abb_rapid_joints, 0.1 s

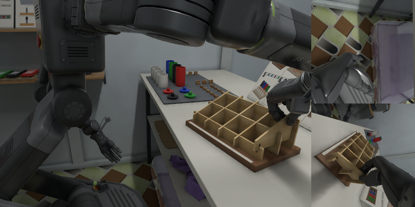R joints 83 91 -96 75 146 -68 -134, 402 -544 863, 50 4 -87, 1 100 5, 0, tips 15 41 124, 23 56 125, 6 55 125, -10 43 56, -22 41 51. L joints -20 3 4 66 58 -22 50, 218 192 410, 46 -74 -48, -18 -61 77, 96, tips 15 12 123, 21 -106 124, 4 -106 125, -13 -107 122, -28 -104 102. Torso joints 246. Base. Camera -132 -796 1091, 48 81 -34, 86 -51 -1
T_ROB_R: MoveAbsJ [83.4,91.1,-95.5,75.0,145.6,-67.9,-133.8], vmax, fine, tool0;
T_ROB_R: g_MoveTo 0.0;
T_ROB_R: Set_thumb [14.7,40.7,124.4];
T_ROB_R: Set_index [22.9,56.0,125.1];
T_ROB_R: Set_middle [6.4,55.5,124.9];
T_ROB_R: Set_ring [-10.2,42.7,56.1];
T_ROB_R: Set_little [-21.8,41.5,51.2];
T_ROB_L: MoveAbsJ [-20.2,3.3,4.1,65.9,58.5,-21.7,49.5], vmax, fine, tool0;
T_ROB_L: g_MoveTo 96.0;
T_ROB_L: Set_thumb [15.1,12.0,123.1];
T_ROB_L: Set_index [21.1,-105.7,124.2];
T_ROB_L: Set_middle [4.0,-106.2,125.3];
T_ROB_L: Set_ring [-12.5,-106.9,121.5];
T_ROB_L: Set_little [-28.1,-104.4,102.2];
Set_torso [246.0];
Set_base [0.0,0.0,0.0];

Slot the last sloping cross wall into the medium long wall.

T_ROB_R: MoveAbsJ [82.8,90.9,-96.0,74.9,146.3,-67.2,-134.6], vmax, fine, tool0;
T_ROB_R: g_MoveTo 0.2;
T_ROB_R: Set_thumb [15.1,56.9,118.3];
T_ROB_R: Set_index [21.8,49.0,121.8];
T_ROB_R: Set_middle [5.7,47.3,121.1];
T_ROB_R: Set_ring [-10.5,42.3,55.7];
T_ROB_R: Set_little [-21.4,41.4,51.2];
T_ROB_L: Set_thumb [15.0,11.9,123.1];
T_ROB_L: Set_index [21.1,-105.6,124.3];
Set_base [0.1,0.2,0.0];
